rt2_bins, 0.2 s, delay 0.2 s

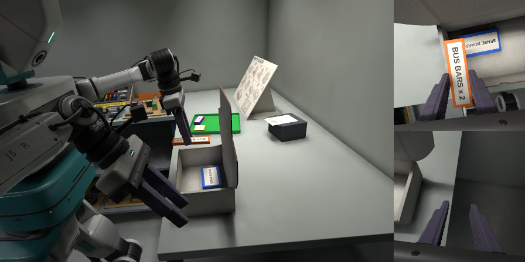R 452 -220 141, 57 0 -82, 0 -100 0, 39. L 462 115 134, 18 3 -98, -4 -100 -4, 35. Base. Camera 509 -562 467, -2 91 -42, 100 -2 -10

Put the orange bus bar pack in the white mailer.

0 128 128 128 128 128 128 178 136 86 127 126 126 133 196 128 128 128
